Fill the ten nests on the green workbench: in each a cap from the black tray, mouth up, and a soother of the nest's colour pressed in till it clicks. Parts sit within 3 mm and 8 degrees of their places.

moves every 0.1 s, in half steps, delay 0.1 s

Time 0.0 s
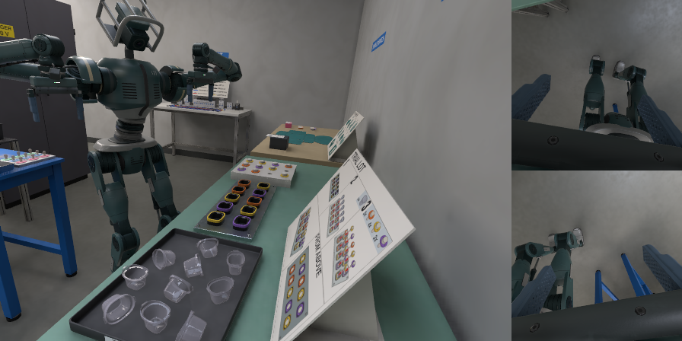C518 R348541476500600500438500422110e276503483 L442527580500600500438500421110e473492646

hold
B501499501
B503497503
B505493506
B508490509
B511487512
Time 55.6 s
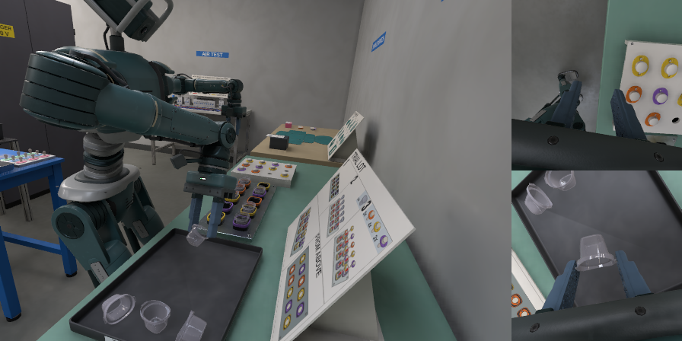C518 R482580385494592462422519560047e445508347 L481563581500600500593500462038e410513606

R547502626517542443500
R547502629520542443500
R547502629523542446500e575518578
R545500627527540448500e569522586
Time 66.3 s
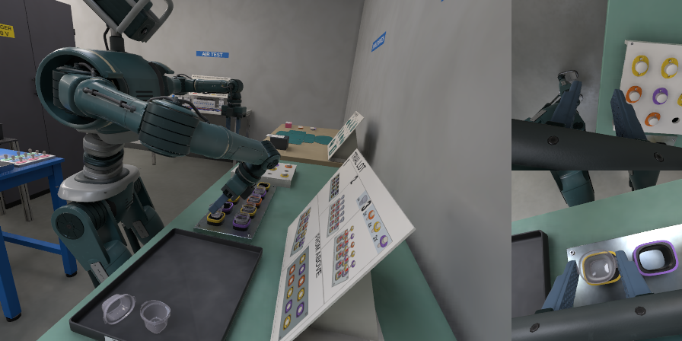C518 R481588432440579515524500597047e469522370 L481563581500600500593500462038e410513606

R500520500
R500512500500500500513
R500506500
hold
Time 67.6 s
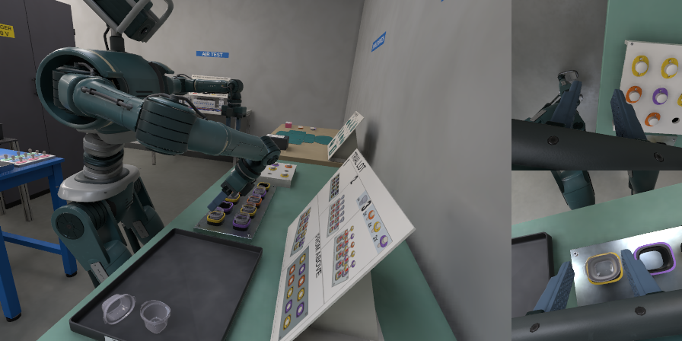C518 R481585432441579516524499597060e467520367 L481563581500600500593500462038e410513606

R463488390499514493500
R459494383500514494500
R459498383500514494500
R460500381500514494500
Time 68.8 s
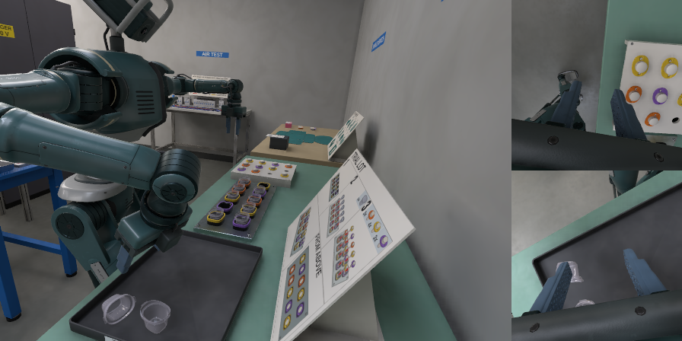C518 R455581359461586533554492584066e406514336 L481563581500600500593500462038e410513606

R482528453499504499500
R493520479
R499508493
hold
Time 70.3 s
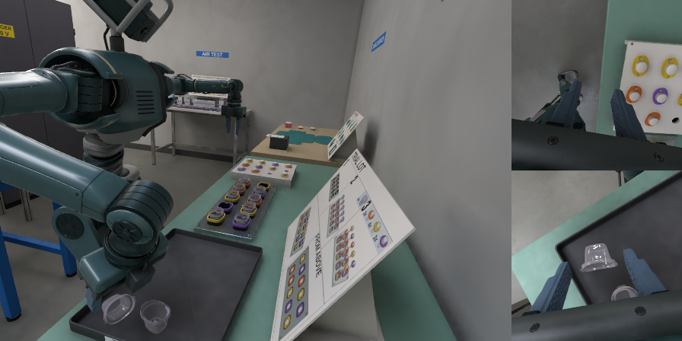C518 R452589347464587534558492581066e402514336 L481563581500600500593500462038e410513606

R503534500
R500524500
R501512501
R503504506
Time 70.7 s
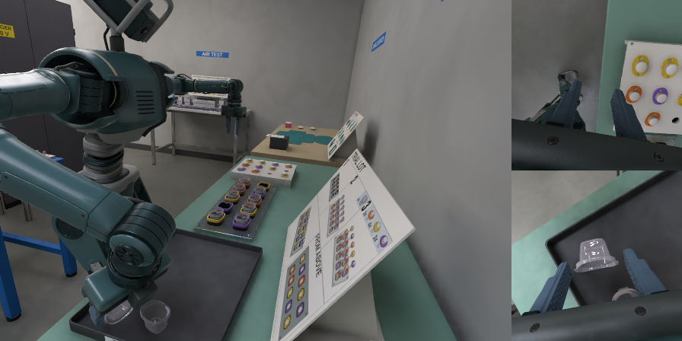C518 R452595347465586536558490581066e406515336 L481563581500600500593500462038e410513606

R506504508
R504508507
R501514504
R500514500
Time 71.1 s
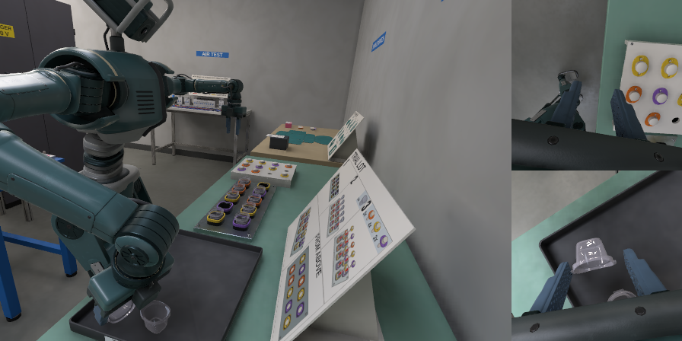C518 R453596348465587536559491581066e407515336 L481563581500600500593500462038e410513606

R500508500500500500478
hold
hold
hold
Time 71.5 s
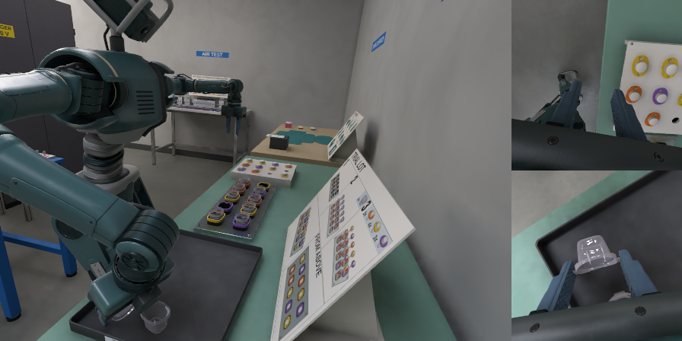C518 R453598349465587536559491581053e408515336 L481563581500600500593500462038e410513606

hold
hold
R500494500
R501472499500500500497
R504450501499500499500
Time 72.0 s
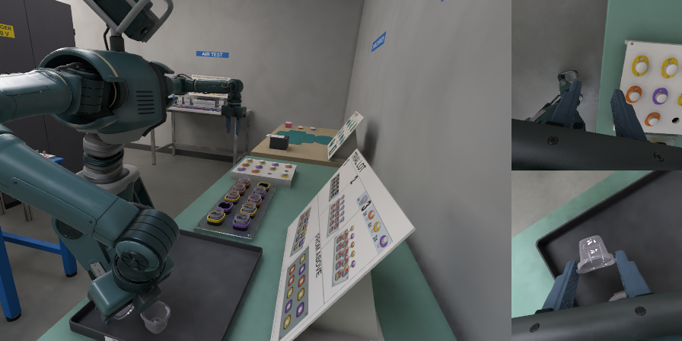C518 R453597349465587536559491581047e408515336 L481563581500600500593500462038e410513606

R516434516497500494500
R533432533496498490500
R557446557493496479500
R576466576489494469497
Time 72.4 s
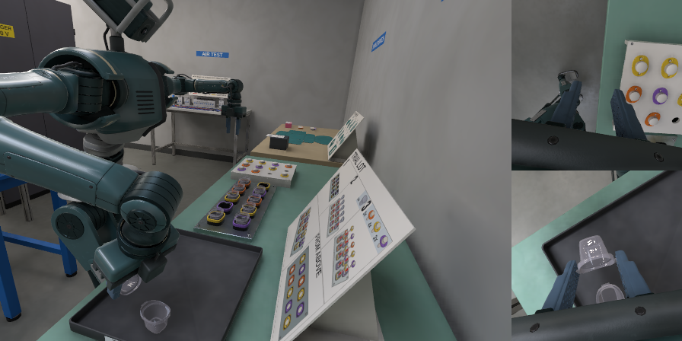C518 R456586351468588534558490581047e404514336 L481563581500600500593500462038e410513606

R584482589486492463497
R584492595484492462497
R576498599484492459497
R571502605484492459500e555494504 Le500502500
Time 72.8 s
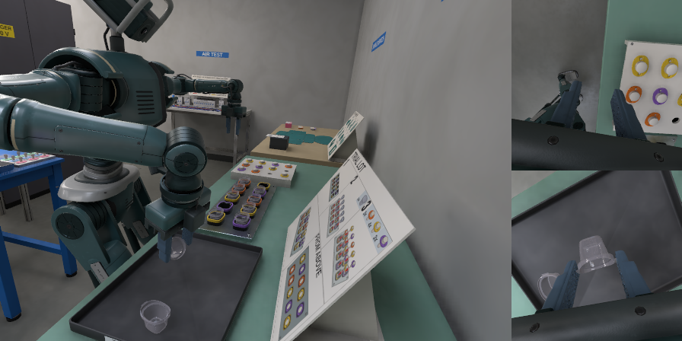C518 R473580369490597522550486585047e409514336 L481563581500600500593500462038e410513606

R564500609483492458500
R557498613482490459500
R541502620480490460500
R533500623480492460500e613508540
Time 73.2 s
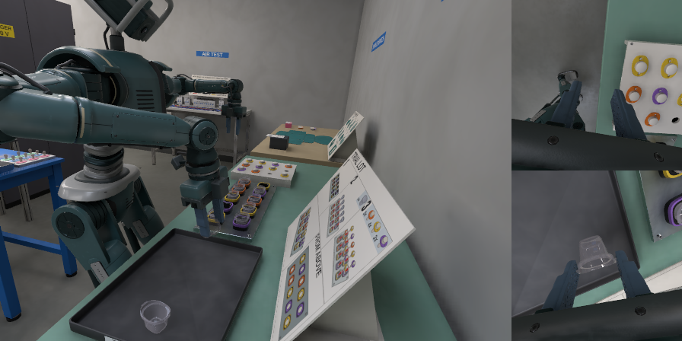C518 R487580392518598509540484590047e423513338 L481563581500600500593500462038e411513606

R520498624480492460500e624508554
R510496626480492460500e637518581
R500496627480494460497e644530610
R493500626480494463497e639540638
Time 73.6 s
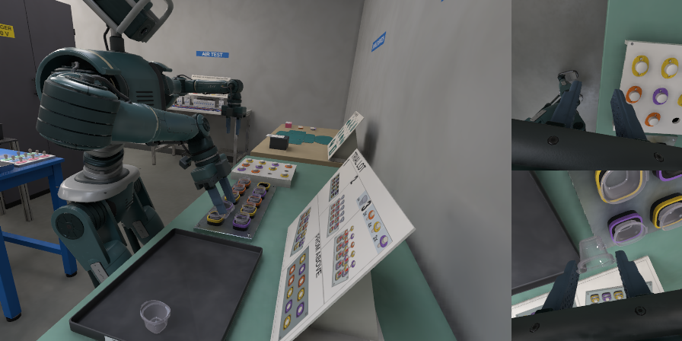C518 R492580418544590496530490595047e450516350 L481563581500600500593500462038e411514606

R489506622480494466497e620544663
R486510613482496470500e592544665
R486516588487496479500e558528634
R490522555494498489500e531508590
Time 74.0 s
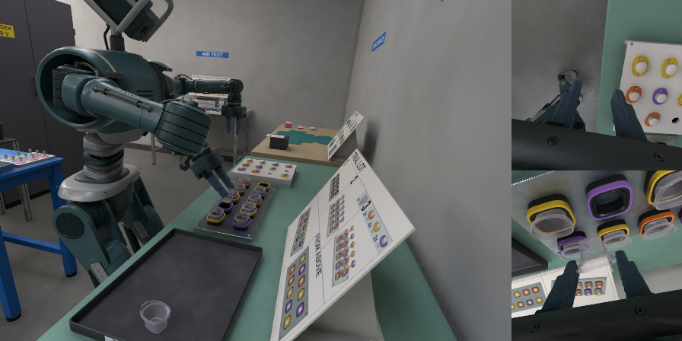C518 R490581443565575485525498597047e475525382 L481563581500600500593500462038e411514606

R494516525e514496545
hold
hold
hold
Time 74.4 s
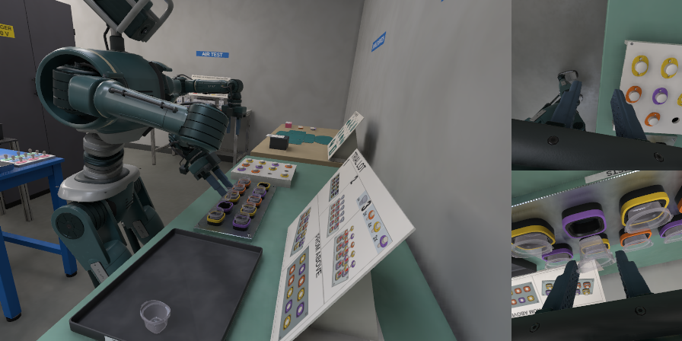C518 R489584451569571483525500597047e479525395 L481563581500600500593500462038e411514606

hold
hold
R501500499
hold
hold
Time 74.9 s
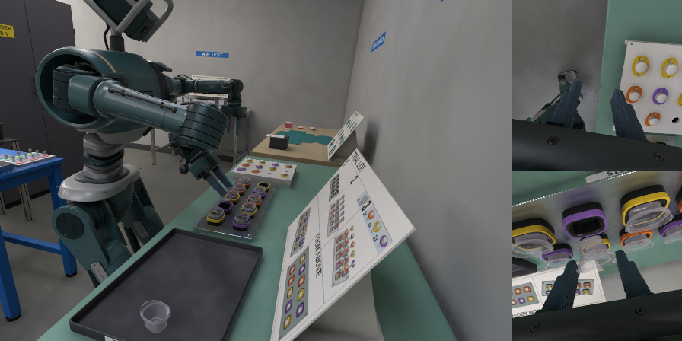C518 R489584450568571483524500597047e479525394 L481563581500600500593500462038e411514606

hold
R497520497497500500500e503498511
R494540494e506496520
R494540497e506496520
R499530499499500501500e504496516
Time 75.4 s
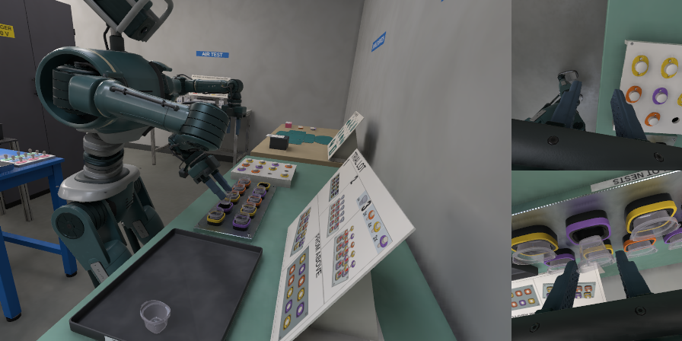C518 R488588450568571482524501597047e480525396 L481563581500600500593500462038e410514606

R500520500e504492513
R500512500500500500513e503494511
Re501496507
R500502500
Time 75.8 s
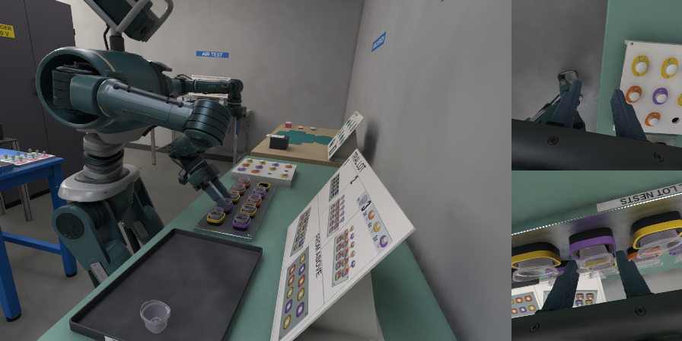C518 R488593450568571482525501597047e481524399 L481563581500600500593500462038e411514606

hold
hold
hold
R500498500
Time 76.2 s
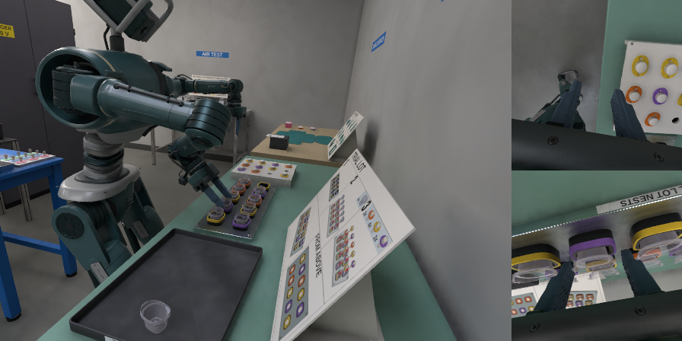C518 R488593450568571482525501597060e481524399 L481563581500600500593500462038e411514606

R500496500
R500488500
R500470500
R501452493
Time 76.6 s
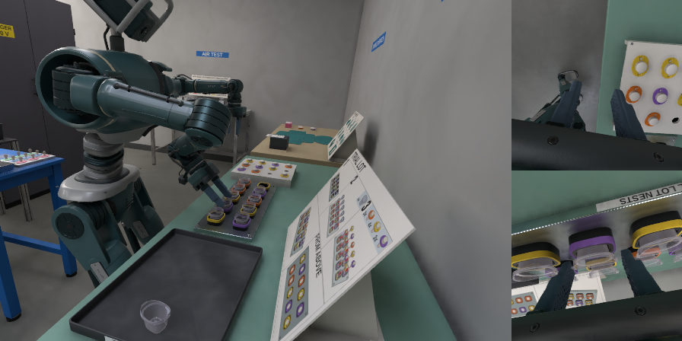C518 R488592450568571482525501597060e481523399 L481563581500600500593500462038e411514606

R508452463501502504500
R518462428503504508494e476446408
R525478395504506513500e452442373
R525490376504506513500e426452356
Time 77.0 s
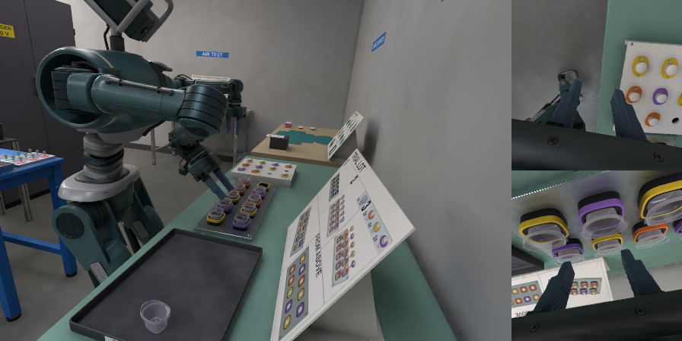C518 R490583442566573482526501597057e479515388 L481563581500600500593500462038e410514606

R521496368506508514500e401464350
R515498366506508514500e381474364
R507500366506508517500e361496376
R497500367506510517500e347524393
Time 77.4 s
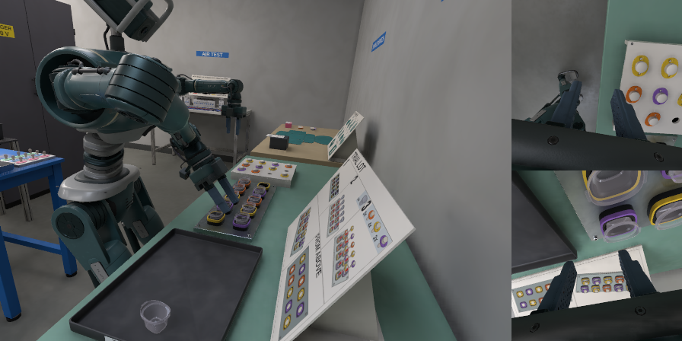C518 R494581415557580483531499595054e459506358 L481563581500600500593500462038e410514606

R487500366504510516500e342532415
R476502366504510516500e343524439
R465500369504510516500
R455500373504510516500
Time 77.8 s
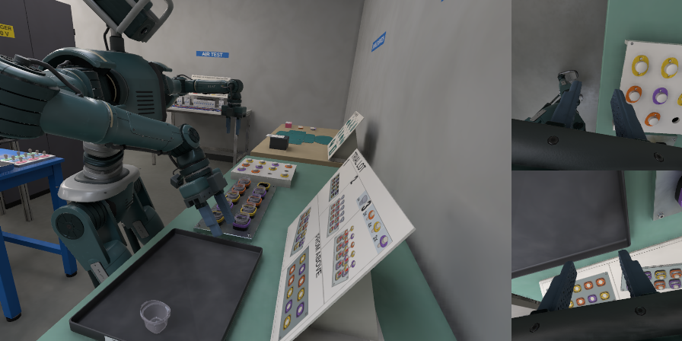C518 R491581388546587484537498593054e426511339 L481563581500600500593500462038e410514606

R445500377504510516500
R438500381503510517500
R435504387503510517500e393532514
R435510395503508514500e412528520
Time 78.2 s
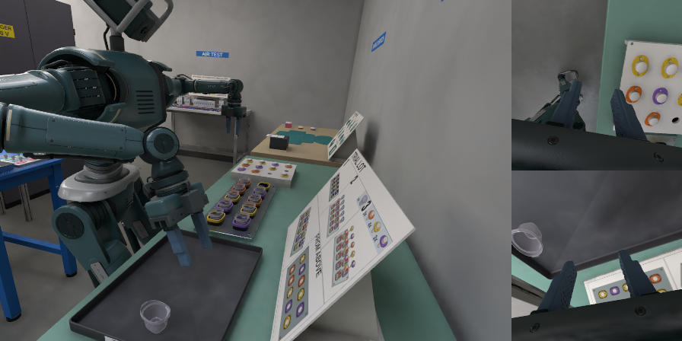C518 R480581362535592485544498590054e396516337 L481563581500600500593500462038e410514606

R448514419501506510500
R463518446501504507500
R482512473
R494504492499500501500
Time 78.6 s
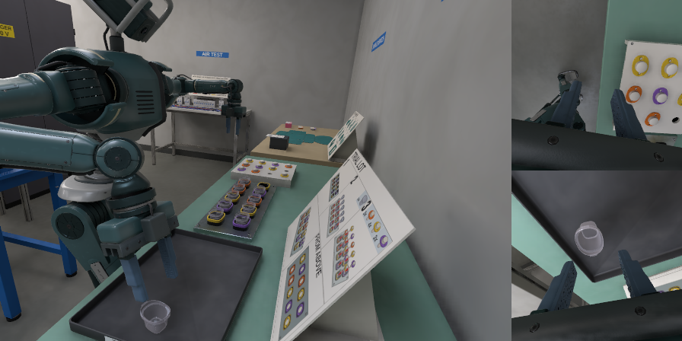C518 R469584345528595486548499588054e382520340 L481563581500600500593500462038e410514606

hold
hold
hold
R504522501500502500500
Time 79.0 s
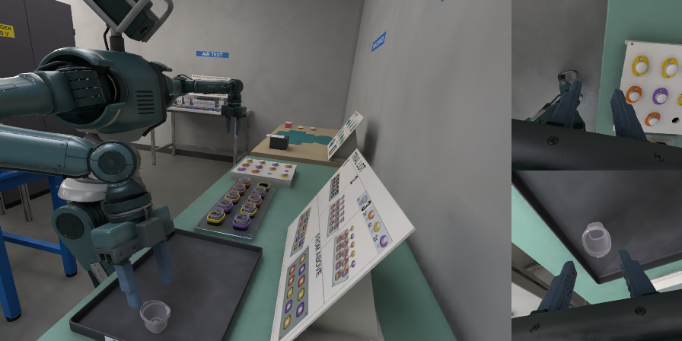C518 R468585344527595485548500588054e381520340 L481563581500600500593500462038e411514606

R507544501500504500500
R504550501
R501542501
R500530500
